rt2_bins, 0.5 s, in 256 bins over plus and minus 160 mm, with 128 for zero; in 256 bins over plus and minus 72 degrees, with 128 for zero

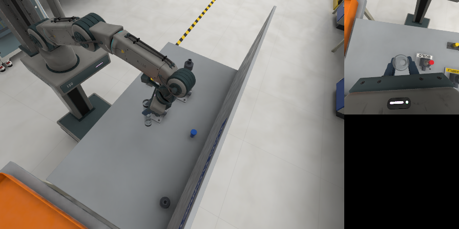R 652 -5 1078, -47 -19 -86, -38 92 0, 31. Camera 912 -282 1664, -24 46 -85, 81 58 9

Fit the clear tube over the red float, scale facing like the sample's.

0 121 139 136 128 128 58 255
